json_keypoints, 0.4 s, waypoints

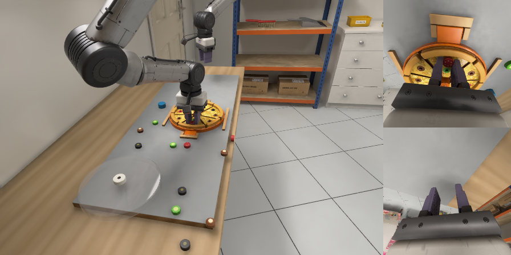R 208 -341 126, 0 0 -100, 64 -77 0, 35. L 156 88 46, 0 0 -100, 100 -5 0, 21. Base. Camera -70 800 495, 26 -80 -54, -96 -27 -6
{"right": {"points": [208.7, -340.9, 246.4, 190.4, -319.7, 126.5, 225.9, -361.9, 126.3]}, "left": {"points": [156.5, 88.2, 166.2, 176.5, 87.4, 46.1, 136.0, 89.4, 46.2]}, "base": [0.0, 0.0, 0.000]}

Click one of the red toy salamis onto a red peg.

{"right": {"points": [208.3, -341.2, 246.4, 190.0, -320.0, 126.5, 225.4, -362.2, 126.3]}, "left": {"points": [156.5, 89.2, 166.3, 184.0, 88.1, 46.3, 128.5, 90.8, 46.4]}}
